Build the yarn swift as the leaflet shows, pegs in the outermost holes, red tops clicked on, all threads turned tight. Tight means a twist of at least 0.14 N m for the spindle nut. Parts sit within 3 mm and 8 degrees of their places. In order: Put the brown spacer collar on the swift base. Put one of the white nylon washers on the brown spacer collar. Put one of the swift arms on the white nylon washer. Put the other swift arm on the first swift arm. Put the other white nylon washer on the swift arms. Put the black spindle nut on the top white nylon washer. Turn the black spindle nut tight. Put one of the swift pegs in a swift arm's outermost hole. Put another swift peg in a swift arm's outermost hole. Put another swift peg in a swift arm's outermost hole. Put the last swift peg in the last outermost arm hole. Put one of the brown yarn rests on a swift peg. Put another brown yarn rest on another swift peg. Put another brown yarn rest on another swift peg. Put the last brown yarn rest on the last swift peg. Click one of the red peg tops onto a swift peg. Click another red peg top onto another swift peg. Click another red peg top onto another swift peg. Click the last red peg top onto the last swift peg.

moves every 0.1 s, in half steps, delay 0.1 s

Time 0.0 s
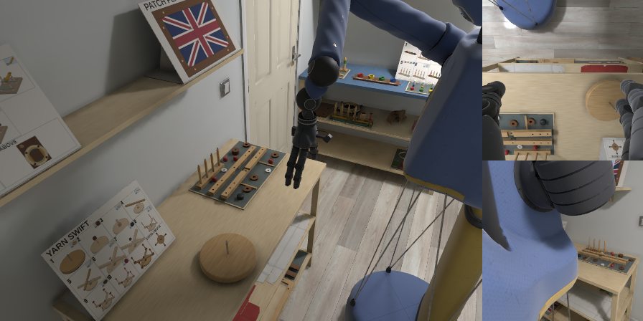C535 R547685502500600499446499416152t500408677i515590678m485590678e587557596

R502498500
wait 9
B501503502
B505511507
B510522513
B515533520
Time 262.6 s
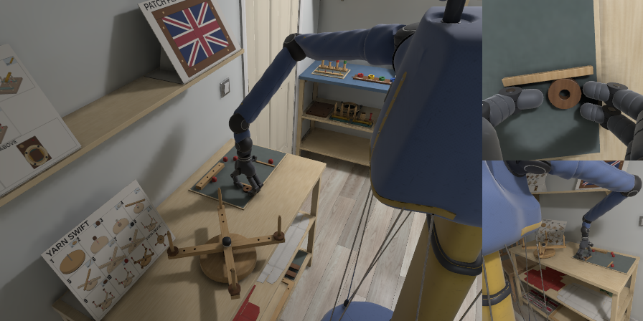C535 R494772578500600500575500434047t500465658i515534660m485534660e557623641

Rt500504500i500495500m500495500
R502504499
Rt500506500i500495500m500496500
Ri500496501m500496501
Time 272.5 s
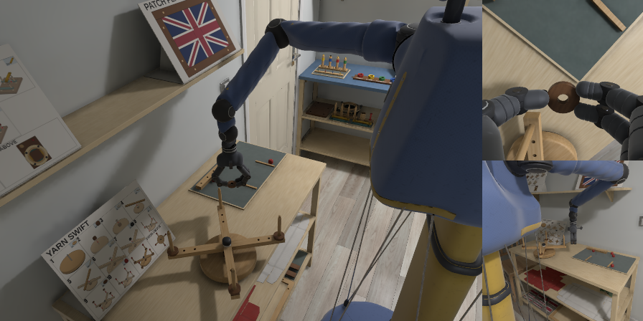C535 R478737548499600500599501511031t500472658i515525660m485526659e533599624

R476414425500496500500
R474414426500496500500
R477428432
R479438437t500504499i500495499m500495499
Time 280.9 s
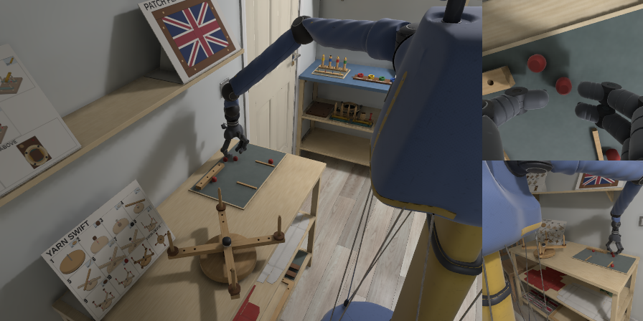C535 R480766642500600500573500568034t500471658i515527660m485527660e565609649

R504526498
R504516498
R501506497
R501502497t500505500i500496500m500496500
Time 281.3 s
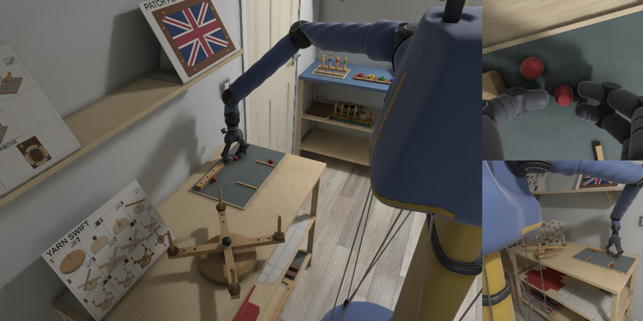C535 R480770642500600500573500568034t500471658i515527660m485527660e564612648

R501500497t500506500i500489500m500489500
hold
Rt500503500i500495500m500495500
Rt500502500i500497500m500497500
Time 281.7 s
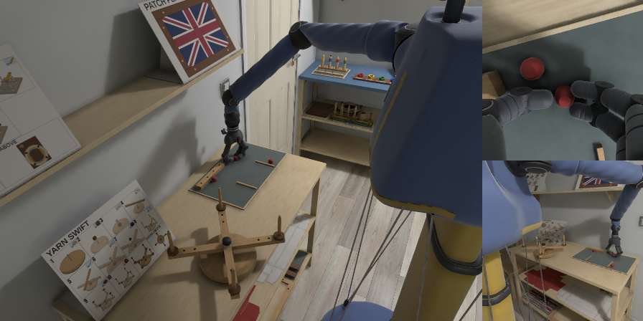C535 R480770642500600500573500568018t500477658i515518660m485518660e564612648

Rt500502500
Rt500503500
Rt500499500
Rt500503498i500497499m500496498
Rt500506497i500495498m500494497
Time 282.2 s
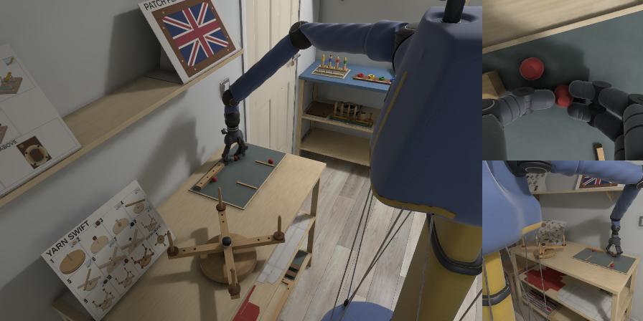C535 R480770642500600500573501568016t500478659i515517660m485517660e564612648

Rt500507496i500494497m500494497
Rt500506498i500495498m500494498
Rt500505498m500495498
Rt500504499i500496498
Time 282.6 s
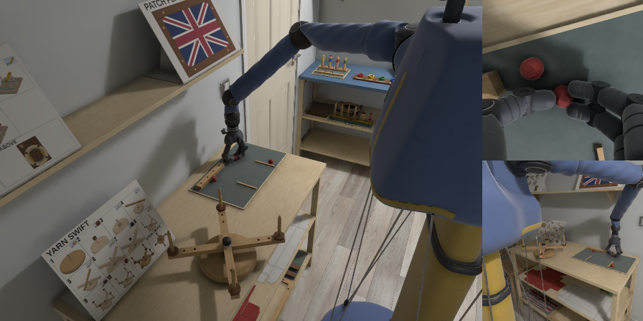C535 R480770642500600500573500568013t500480658i515516660m485516660e564612648

Rt500503499m500496498
R501496497t500502500i500497499m500497499
R501490497i500498499
R503480497
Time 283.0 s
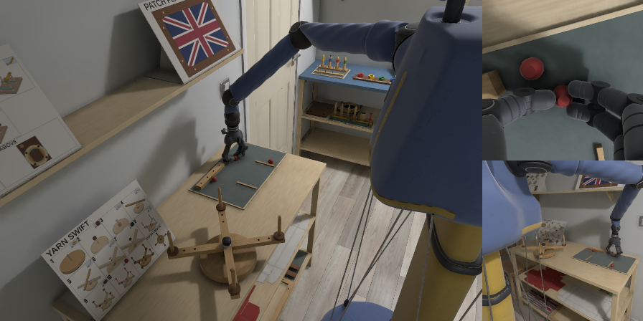C535 R480770642500600500573500568014t500480658i515516660m485516660e564612648

R501470488t500501500
R500462474m500498499
R495454450i500499499
R496450425
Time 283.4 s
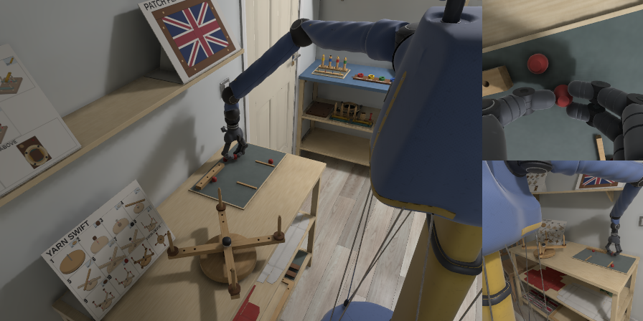C535 R480764639499600500573501568014t500479659i515516660m485516660e565608650

R493444405
R493442394e471474484
R490440387
R492440386
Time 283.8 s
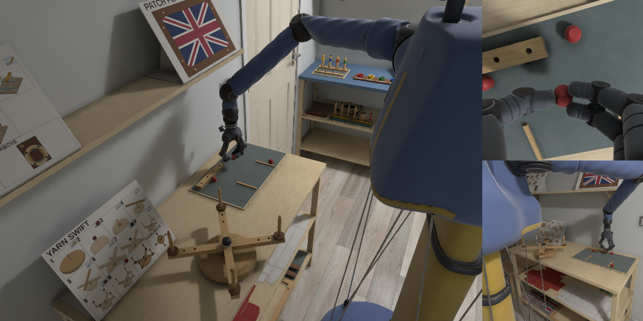C535 R478753619499600500573501568014t500479659i515516660m485516660e562602648

R493444385
R492444386
R492446386
R490446387501502497500e448482461
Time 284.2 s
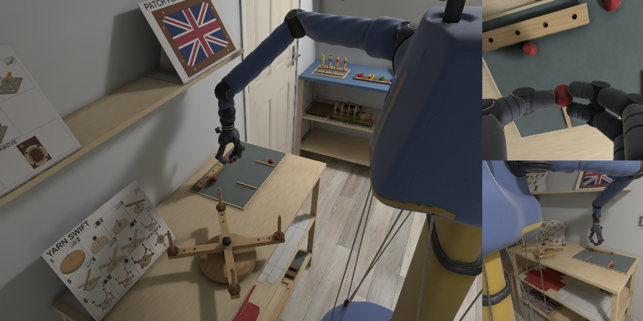C535 R476742596499600500573501568014t500479659i515516660m485516660e555598644

R491446384e447478458
R491446384e448480457
R493446383e450486454
R493446383e446488452
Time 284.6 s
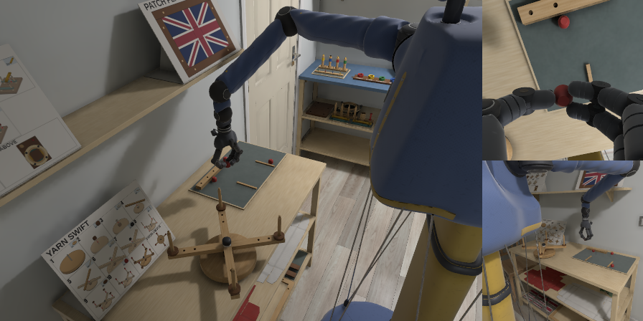C535 R474730569500600501574500568014t500479659i515516660m485516660e544594635

R489446385e444480446
R494456382e444488442
R489450380e443484440
R491456384500502500500e447490438
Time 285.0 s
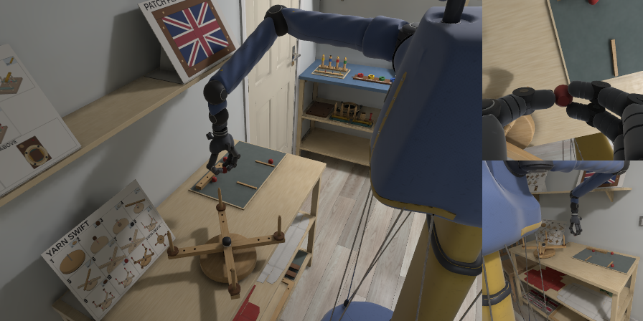C535 R472721548500600500574500568014t500479659i515516660m485516660e532589623

R491462395e450490441
R495474415e460494448
R497484438
R500496461
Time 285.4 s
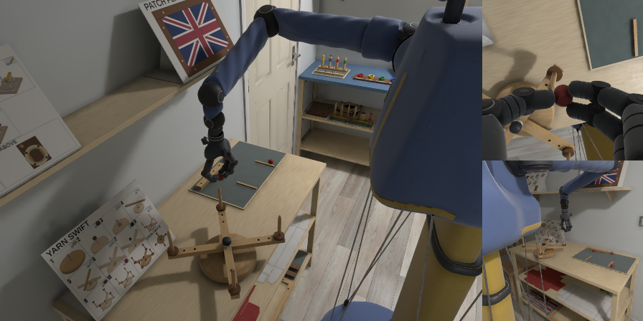C535 R470714529500600501574500567014t500479659i515516660m485516660e523587612

R500500480
R500500491
hold
hold
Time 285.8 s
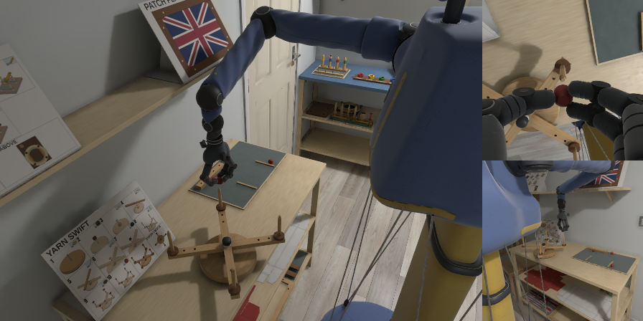C535 R469715525500600500574500567014t500479659i515516660m485516660e522588610

R495510502501500497500
R489522509500500496500
R489528509
R495522504
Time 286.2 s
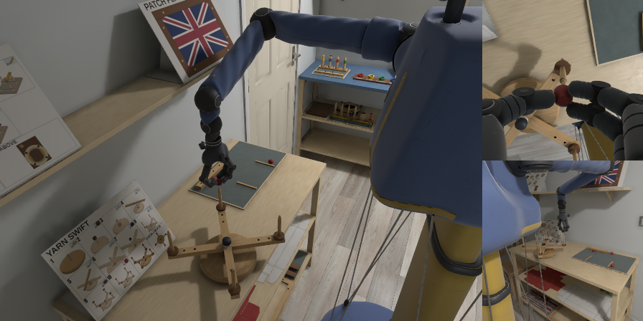C535 R467719527502600500574498567014t500479659i515516660m485516660e521590609

R500514500
R503508497
hold
hold
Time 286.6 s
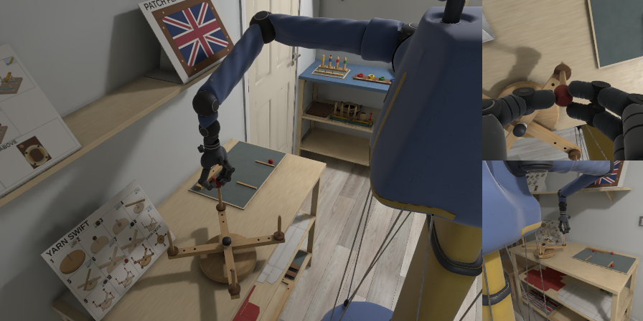C535 R467721527502600500574498567014t500479659i515516660m485516660e521592609

hold
R503500497
R505504498
R505508496
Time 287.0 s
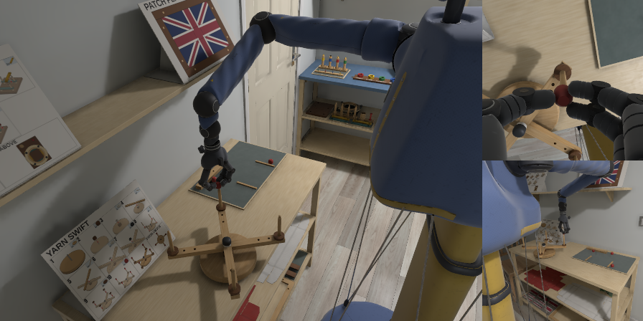C535 R468722527502600500574498567014t500479659i515516660m485516660e521593609

R505508496
R503508497
R501506497
R501504497
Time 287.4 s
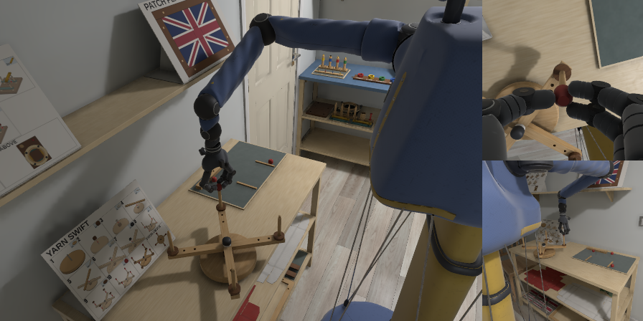C535 R468724527502600500574498567014t500479659i515516660m485516660e521594608

R501502497
hold
hold
hold
R503506501497500499500t500505498i500496499m500495498
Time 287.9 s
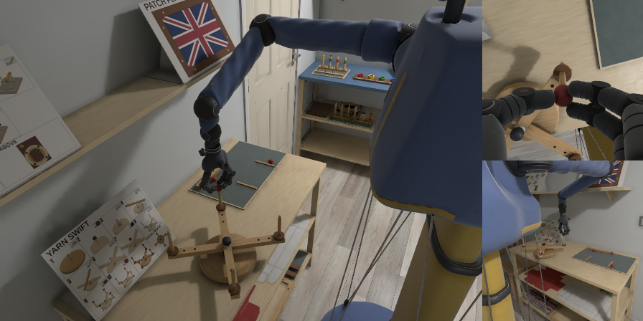C535 R468725527502600500574499567014t500479659i515516660m485516660e521594608

R500514504495500498500t500510495i500492496m500491495
R500520509493500499500t500515492i500487494m500487493
R498520510491500500500i500487493m500486492
R500520509491500500500t500515492i500486493m500485492
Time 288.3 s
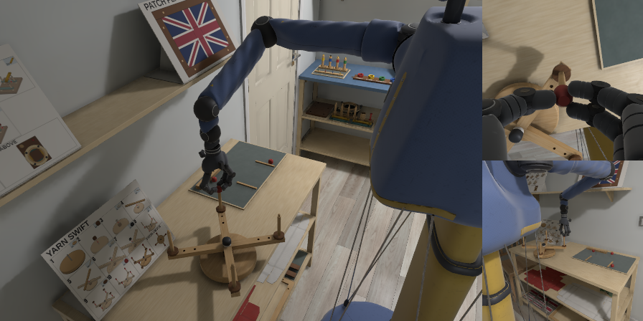C535 R467729529503600495574501567013t500480658i515515660m485516660e523598612

R501520506
R503520501497500499500
R503520497
R503522497
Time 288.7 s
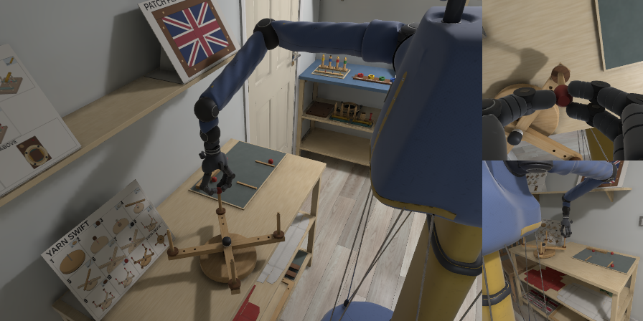C535 R467731529504600492574502567013t500480658i515515660m485516660e524600613

R505522496
R505520496
R505520496
hold
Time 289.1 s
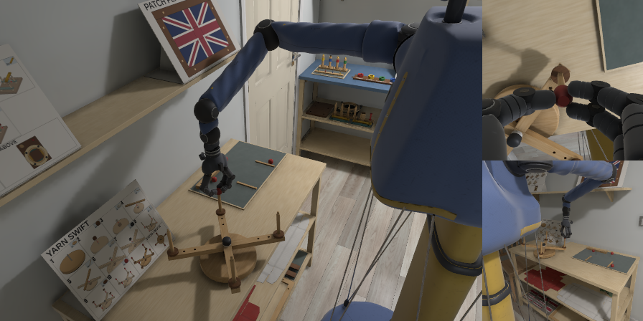C535 R467732530504600492574502567013t500480658i515515660m485516660e524601613

R507518495500500500500
hold
hold
R505502496
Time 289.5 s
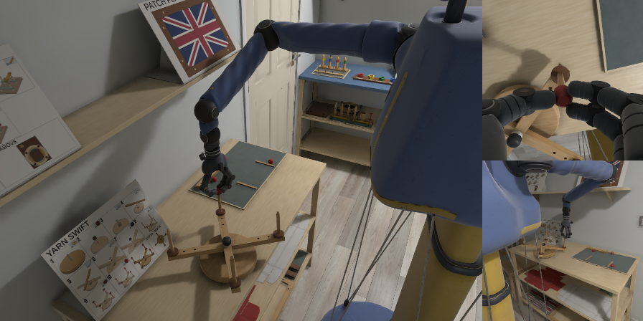C535 R467732530503600492574503567013t500480658i515515659m485516660e524601613

R507488495
R506478489504500500500
R506474484510500502500
R505474481512500501500e478474470
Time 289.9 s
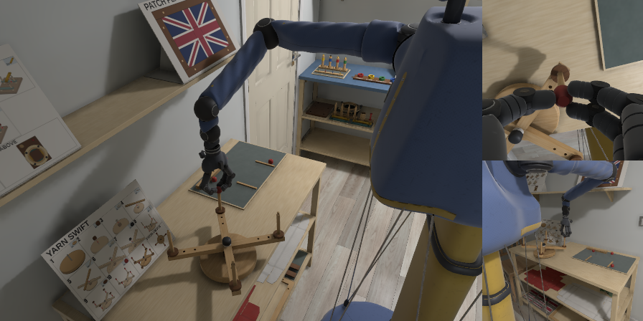C535 R467728528503600496574501567013t500480658i515515660m485515661e523598612

R504476485510500502500t500512494i500490495m500489495
R505484491t500504498i500496498m500496498
Rt500499500i500501500m500501500
R501498497502500499500t500497500i500502500m500502500
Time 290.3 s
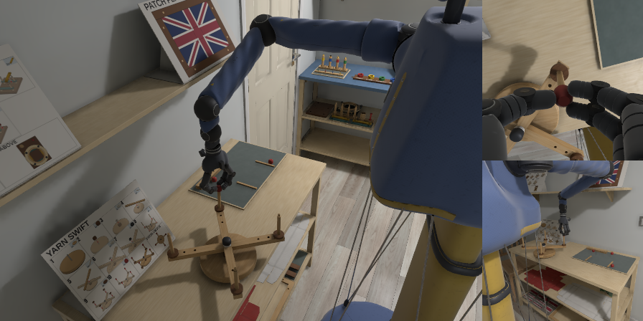C535 R468725527502600499574499567013t500480658i515516660m485516661e521595609

Rt500496500i500504499m500504499
R500498496t500495500i500505499m500504499
Ri500506500m500506499
Rt500499500
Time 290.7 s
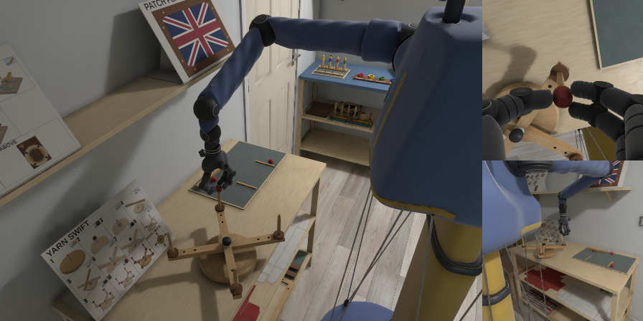C535 R468726527502600500574498567023t500475658i515520660m485520660e520595608

Rm500502500
Ri500501500
hold
hold
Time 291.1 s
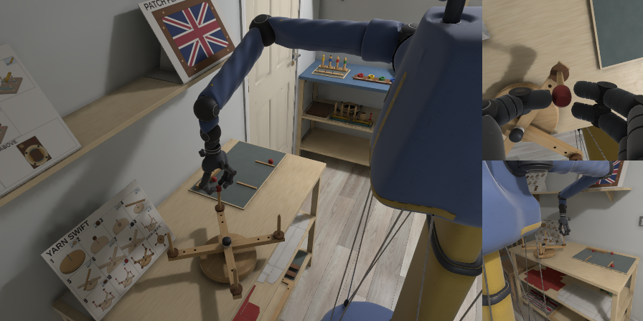C535 R468726527502600500574498567025t500476658i515523660m485522660e520595608

hold
R503478497
R504460500t500496500i500504500m500505500
R513456520500502500500
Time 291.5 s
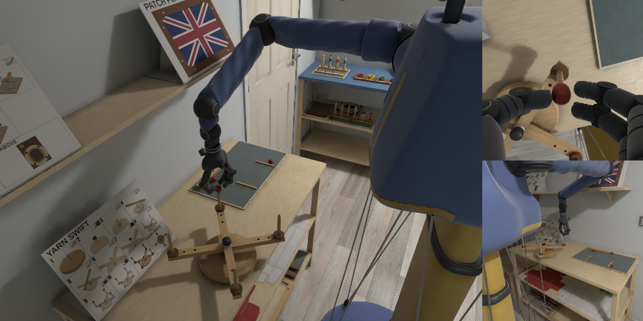C535 R468721527502600500574499567028t500474658i515524660m485524660e521592609

R529470546500504500500i500504500m500504500
R544496577500512500500
R556518598500518500500
R563532610500524500500e576518589
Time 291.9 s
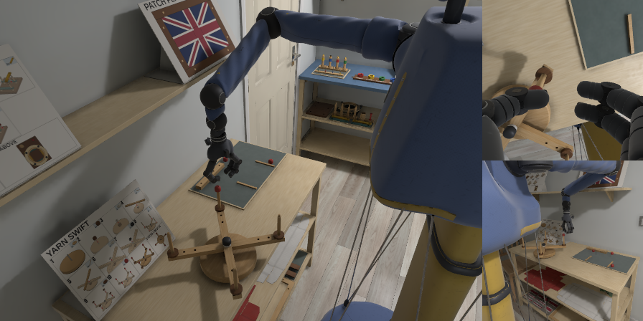C535 R476720542502600500579499561033t500472658i515527660m485527660e532591623

R563534608500526500500e580516583
R562534608502530499500
R561534604502532499500
R562536606503534501500
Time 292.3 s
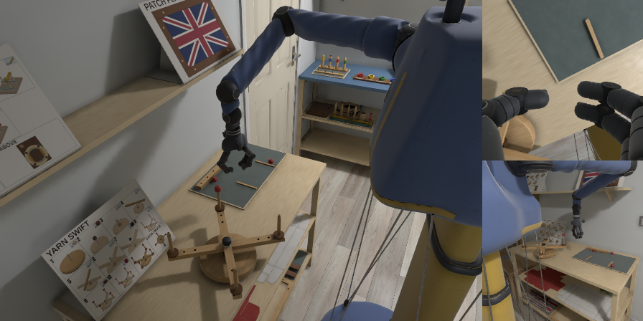C535 R490729568502600500592499540033t500472658i515527660m485527660e549595640

R562538606503534501500e596522569
R562538606501534502500e595516563
R560538607500534500500
R562540606500534500500
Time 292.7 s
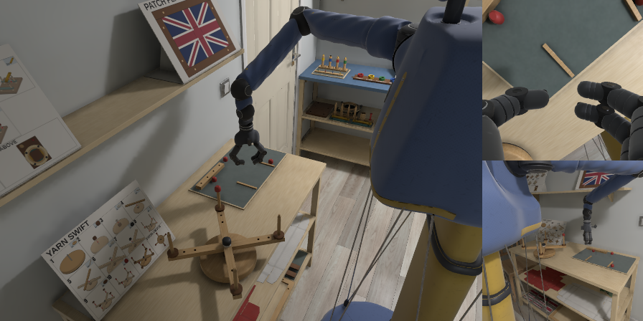C535 R503738590501600499599499516033t500472658i515527660m485527660e570599653

R561540604503534501500
R561542604503534501500
R561542604501532502500e591514534
R561544604501528502500
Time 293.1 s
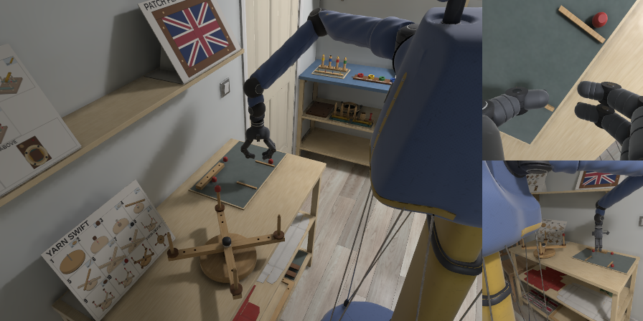C535 R516747613500600500600500492033t500472658i515527660m485527660e590603662

R557544600501524502500
R550542585501520502500
R541536569501514502500
R528528544501510502500
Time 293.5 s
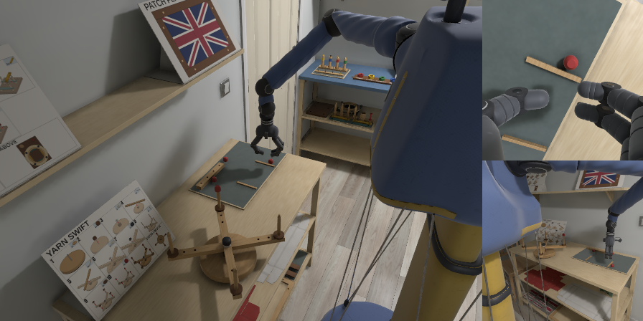C535 R524755629500600499598500480033t500472658i515527660m485527660e605606666

R516522526502506499500
R506510508
hold
hold
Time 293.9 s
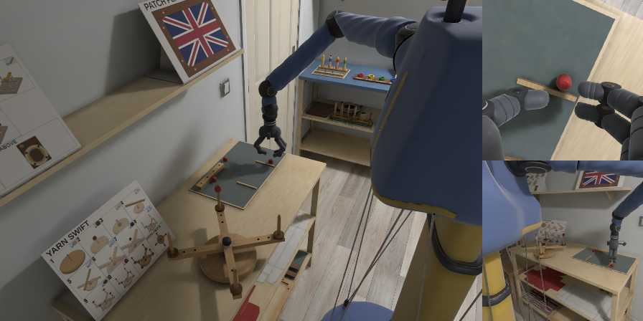C535 R526759632500600500597500478033t500472658i515527660m485527660e607607666

hold
hold
R502516499e490504498
R503536501
R503544501
